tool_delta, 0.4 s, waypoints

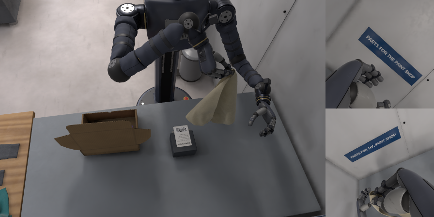R 256 662 532, 86 50 -3, -20 30 -93, 0, tips 18 42 125, 24 53 126, 7 45 125, -13 47 122, -27 49 109. L 427 905 425, -73 9 -68, -66 17 73, 40, tips 15 -19 124, 21 -74 125, 4 -74 126, -12 -75 121, -27 -76 110. Base. Camera 1196, 2 87 49, 100 -3 0

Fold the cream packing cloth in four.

R500500500t501535482i495480491m497493495r500500500l499500500 L500501499500500500499t500500500i500500500m500500500r500500500l500500500 B500500500
